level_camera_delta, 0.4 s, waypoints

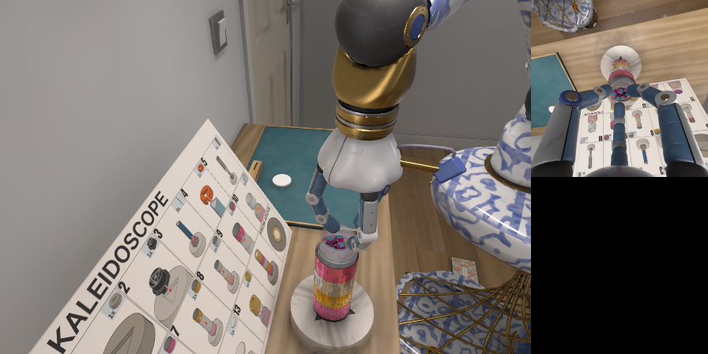R 92 326 311, 0 100 0, -80 -1 -59, 25, tips 0 -20 146, 18 10 146, -17 10 146. Base. Camera 1364, -3 61 79, 100 5 0

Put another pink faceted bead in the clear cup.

R518484560500501501501t500500500i499499500m500500500 B500500500
